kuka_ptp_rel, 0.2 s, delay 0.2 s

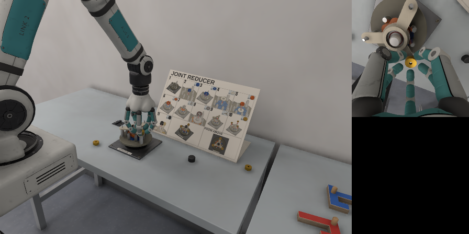R joints 8 20 122 0 38 106, 492 -57 104, 0 0 -100, -40 -92 0, 34, tips 0 -25 146, 24 -8 146, 15 20 147, -14 20 146, -23 -7 146. Torso joints 664. Base. Camera -175 -571 565, 79 43 -43, 50 -86 5

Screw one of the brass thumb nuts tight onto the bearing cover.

PTP_REL {A1 -0.03, A2 -0.06, A3 0.05, A4 -0.17, A5 -0.01, A6 -22.08}
GRIP(33.8)
SET_little({little_x -1.0, little_y 0.0, little_z 0.3})
